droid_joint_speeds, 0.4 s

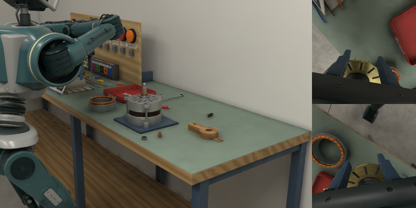R joints 107 -19 -95 84 108 -83 54, 289 180 992, -1 -3 -100, -72 70 -1, 57. L joints 97 66 -88 123 95 -95 -79, 378 267 996, 3 1 -100, 70 -72 1, 57. Torso joints 380. Base. Camera -466 -1493 1412, 56 77 -29, 81 -59 0

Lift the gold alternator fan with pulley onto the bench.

[-0.31, -0.09, -0.34, -0.01, -0.26, 0.28, 0.06, 0.49, -0.35, 0.02, -0.26, 0.02, -0.44, 0.40, 0.00, 0.49, 0.000, 0.000, 0.000, 0.000]
